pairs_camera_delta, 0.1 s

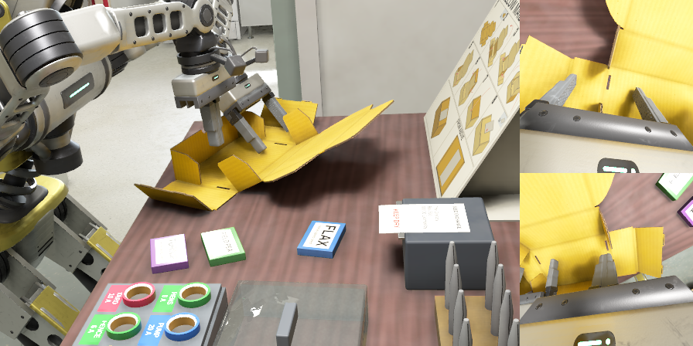R -74 -59 1226, 17 91 38, -50 41 -76, 0. L 27 -74 1424, 62 79 2, -51 41 -76, 102. Base. Camera 1377, -9 -90 -42

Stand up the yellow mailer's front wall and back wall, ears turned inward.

R: position x=+41 y=+3 z=-29 rotation rx=-1.7 ry=+1.2 rz=-2.1 grip=+1 | L: position x=+2 y=+15 z=+9 rotation rx=+0.7 ry=-0.1 rz=+0.1 | base forward=+0 left=+0 turn_left=+0.0
